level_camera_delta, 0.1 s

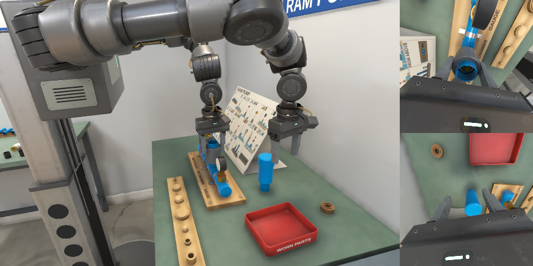R 235 329 584, 0 100 0, -87 0 -49, 71. L 26 362 717, 0 100 0, -97 0 -24, 57. Base. Camera 491, -2 38 92, 100 6 0

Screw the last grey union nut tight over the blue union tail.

R500500501500500500500 L499500502500558500495 B500500500
